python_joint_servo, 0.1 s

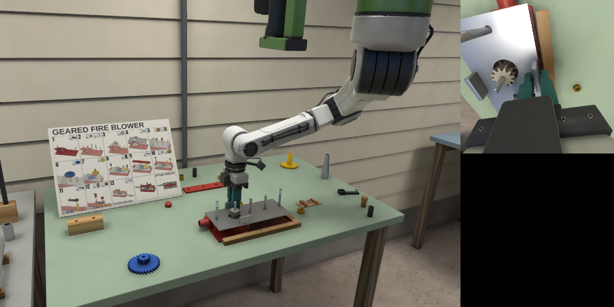R joints 39 68 -120 115 56 -75 -3, 725 123 58, 0 0 -100, 100 0 0, 16. Torso joints 562. Base. Camera -209 624 609, 84 -43 -33, -45 -89 4
arm.servo_j([0.676, 1.180, -2.089, 2.012, 0.980, -1.315, -0.057])
arm.gripper.move(0.016)
torso.move(0.562)
base.move(0.000, 0.000, 0.000)

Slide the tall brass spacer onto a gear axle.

arm.servo_j([0.682, 1.204, -2.063, 2.049, 1.007, -1.341, -0.048])
arm.gripper.move(0.032)
